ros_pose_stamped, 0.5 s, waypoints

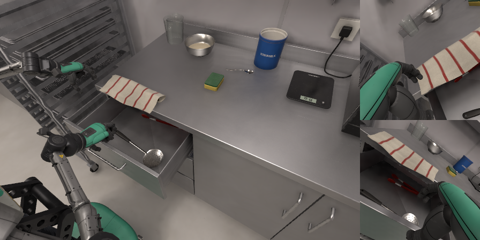R 373 -80 261, 26 8 -96, 97 0 26, 70, tips 15 5 124, 24 91 125, 6 89 125, -10 41 65, -22 40 59. L 514 140 351, 16 -4 -99, -99 -1 -16, 67, tips 15 -6 124, 23 -88 126, 6 -88 125, -10 -40 66, -21 -39 60. Base. Camera 166 -614 885, 52 40 -75, 54 -84 -7
right_pose: {position: {x: 0.3730, y: -0.0795, z: 0.2612}, orientation: {x: 0.698, y: 0.703, z: 0.119, w: 0.065}}
right_gripper: {position: 0.0695}
right_thumb: {thumb_x: 0.0148, thumb_y: 0.0053, thumb_z: 0.1243}
right_index: {index_x: 0.0238, index_y: 0.0907, index_z: 0.1253}
right_middle: {middle_x: 0.0064, middle_y: 0.0891, middle_z: 0.1254}
right_ring: {ring_x: -0.0096, ring_y: 0.0405, ring_z: 0.0654}
right_little: {little_x: -0.0218, little_y: 0.0396, little_z: 0.0586}
left_pose: {position: {x: 0.5139, y: 0.1397, z: 0.3508}, orientation: {x: -0.706, y: 0.703, z: -0.073, w: 0.042}}
left_gripper: {position: 0.0672}
left_thumb: {thumb_x: 0.0146, thumb_y: -0.0059, thumb_z: 0.1244}
left_index: {index_x: 0.0233, index_y: -0.0879, index_z: 0.1256}
left_middle: {middle_x: 0.0064, middle_y: -0.0883, middle_z: 0.1253}
left_ring: {ring_x: -0.0099, ring_y: -0.0404, ring_z: 0.0664}
left_little: {little_x: -0.0209, little_y: -0.0394, little_z: 0.0599}
base: {forward: 0.0000, left: 0.0000, turn_left: 0.000}

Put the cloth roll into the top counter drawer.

right_pose: {position: {x: 0.5010, y: -0.0742, z: 0.3141}, orientation: {x: 0.702, y: 0.702, z: 0.115, w: -0.036}}
right_gripper: {position: 0.0685}
right_thumb: {thumb_x: 0.0146, thumb_y: 0.0048, thumb_z: 0.1244}
right_index: {index_x: 0.0238, index_y: 0.0885, index_z: 0.1252}
right_middle: {middle_x: 0.0064, middle_y: 0.0885, middle_z: 0.1254}
right_ring: {ring_x: -0.0096, ring_y: 0.0398, ring_z: 0.0656}
right_little: {little_x: -0.0209, little_y: 0.0387, little_z: 0.0598}
left_pose: {position: {x: 0.6160, y: 0.0931, z: 0.3321}, orientation: {x: -0.706, y: 0.703, z: -0.076, w: -0.036}}
left_gripper: {position: 0.0676}
left_thumb: {thumb_x: 0.0148, thumb_y: -0.0056, thumb_z: 0.1244}
left_index: {index_x: 0.0232, index_y: -0.0881, index_z: 0.1256}
left_middle: {middle_x: 0.0064, middle_y: -0.0885, middle_z: 0.1253}
left_ring: {ring_x: -0.0100, ring_y: -0.0404, ring_z: 0.0665}
left_little: {little_x: -0.0205, little_y: -0.0394, little_z: 0.0599}
